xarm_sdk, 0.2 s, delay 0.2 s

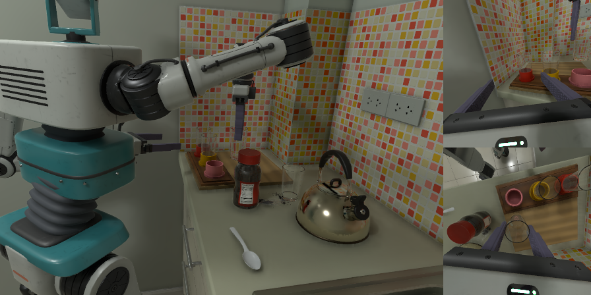R 459 -259 174, 0 -1 -100, 93 37 0, 58. L 436 26 99, 92 -36 -12, -37 -93 -1, 128. Base. Camera -403 -654 437, 84 45 -32, 48 -87 5
right.set_servo_cartesian([458.6, -258.8, 173.6, 179.9, 0.4, 111.5])
right.set_gripper_position(385)
left.set_servo_cartesian([435.9, 26.3, 98.6, -177.5, -82.8, -23.9])
left.set_gripper_position(850)
base.move(0.0, 0.0, 0.0)

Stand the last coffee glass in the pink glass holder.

right.set_servo_cartesian([416.2, -204.2, 171.7, 180.0, 0.0, 111.5])
right.set_gripper_position(346)
left.set_servo_cartesian([436.0, 26.3, 98.8, -177.6, -82.8, -23.8])
base.move(-0.2, -0.1, 0.0)
